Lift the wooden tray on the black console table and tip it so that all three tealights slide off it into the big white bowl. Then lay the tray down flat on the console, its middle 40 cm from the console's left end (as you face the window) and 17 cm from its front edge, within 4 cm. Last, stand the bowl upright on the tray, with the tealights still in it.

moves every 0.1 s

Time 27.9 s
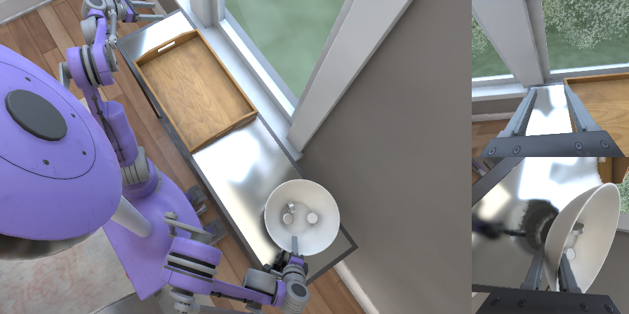C574 R547770253517577561521436574020e473653240 L424745465570555546554500416055e409664352

R496482507503498499500
hold
hold
hold
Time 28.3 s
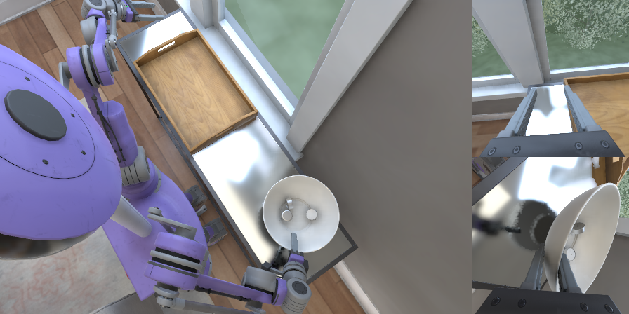C574 R546766254516577562519436575020e468653241 L424745465570555546554500416055e409664352

R495488509503497499500
R488479520504493499500
R481475533504490499500
R478476541504488499500
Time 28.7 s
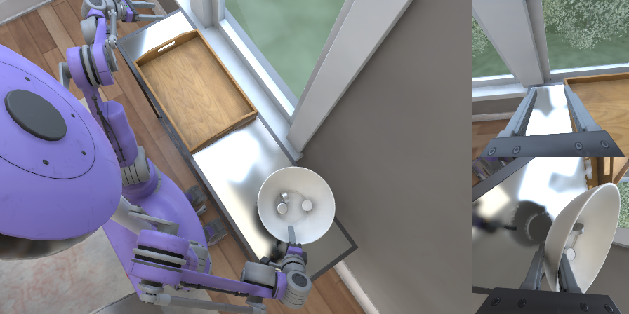C574 R541760263510577563512436576020e458653243 L424745465570555546554500416055e409664352

R475480545504487499500
R475483546504487500500
R473486546504488500500
R473488546504489500500
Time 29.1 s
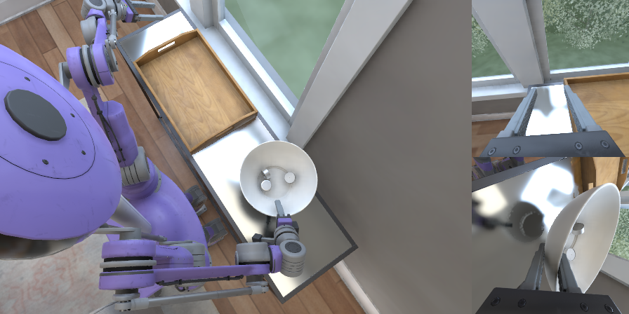C574 R530753283498577564497436577020e444654239 L424745465570555546554500416055e409664352

R472490547504490500500
R472491547504491501500
R472492546504492501500
R472493545504493501500
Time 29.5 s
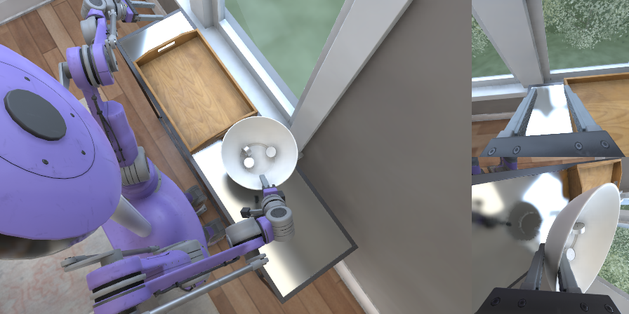C574 R518751304489577562486437576020e442654229 L424745465570555546554500416055e409664352

R470494545504494501500
R469494545505496501500
R469494544505497501500
R469495543
